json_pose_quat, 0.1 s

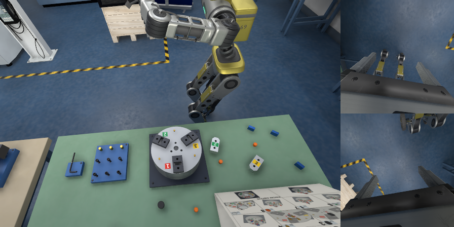R 309 -349 275, 0 0 -100, 0 100 0, 110. L 404 2 271, 0 0 -100, 0 -100 0, 110. Base. Camera 269 931 757, 4 -58 -81, -100 1 -6
{"right": {"position": [0.309, -0.349, 0.275], "rotation": [0.000, 0.000, -1.000, 0.000], "gripper": 0.110}, "left": {"position": [0.404, 0.002, 0.271], "rotation": [0.000, 1.000, 0.000, 0.000], "gripper": 0.110}, "base": [0.000, 0.000, 0.000]}

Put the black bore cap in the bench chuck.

{"right": {"position": [0.310, -0.348, 0.275]}, "left": {"position": [0.404, 0.003, 0.271]}, "base": [0.022, 0.001, 0.076]}
